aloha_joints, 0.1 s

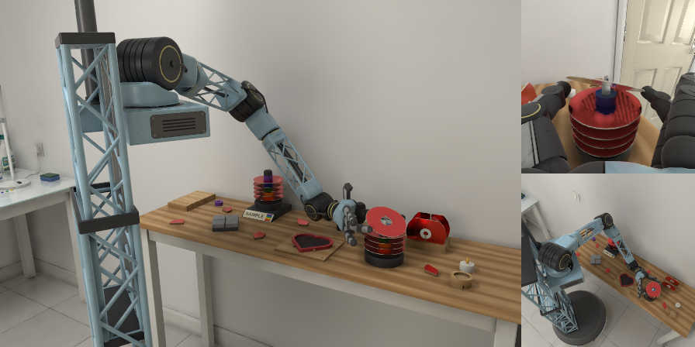R joints -40 103 -39 88 131 -57 76, 653 -227 916, 14 -99 8, -99 -14 -1, 113, tips 0 -72 176, 30 113 166, 0 64 178, -30 115 164. Torso joints 756. Camera -196 -1181 1403, 42 87 -25, 90 -44 -3
[-0.689, 1.793, -0.685, 1.539, 2.280, -0.989, 1.326, 0.75, 0.000, -0.072, 0.176, 0.030, 0.113, 0.166, 0.000, 0.064, 0.178, -0.030, 0.115, 0.164, 0.756]

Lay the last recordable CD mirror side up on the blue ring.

[-0.686, 1.795, -0.680, 1.533, 2.279, -0.989, 1.323, 0.70, 0.000, -0.069, 0.176, 0.030, 0.119, 0.161, 0.000, 0.062, 0.178, -0.030, 0.116, 0.164, 0.756]
